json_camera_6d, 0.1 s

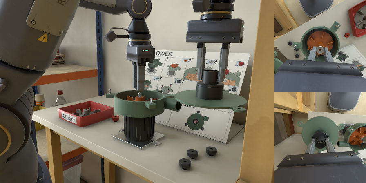R 169 -37 504, -1 97 23, -85 -13 52, 35. L 5 -19 672, -1 97 23, -31 -22 92, 27. Base. Camera 304, 0 -97 -23
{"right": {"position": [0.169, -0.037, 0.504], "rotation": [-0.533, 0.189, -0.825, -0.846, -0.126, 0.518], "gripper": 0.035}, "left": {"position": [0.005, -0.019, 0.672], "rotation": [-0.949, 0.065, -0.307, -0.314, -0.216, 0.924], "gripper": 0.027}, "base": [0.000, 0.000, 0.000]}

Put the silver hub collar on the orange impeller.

{"right": {"position": [0.168, -0.038, 0.504], "rotation": [-0.532, 0.190, -0.825, -0.846, -0.125, 0.518], "gripper": 0.025}, "left": {"position": [0.005, -0.015, 0.673], "rotation": [-0.950, 0.070, -0.303, -0.311, -0.215, 0.926], "gripper": 0.025}, "base": [0.000, 0.000, 0.000]}
